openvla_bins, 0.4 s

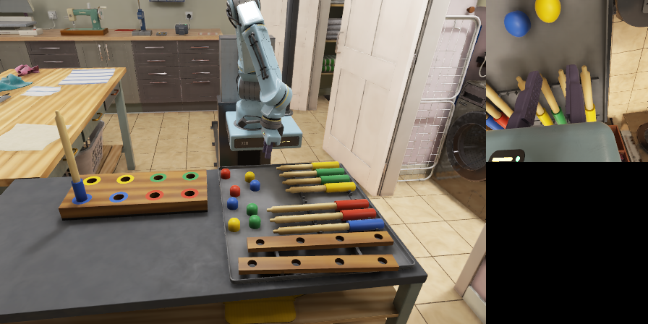R 77 -41 1102, -13 87 47, -13 -49 86, 31. Base. Camera 1478, 1 -87 -49

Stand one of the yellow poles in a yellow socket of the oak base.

200 118 152 134 148 90 109 128 128 128
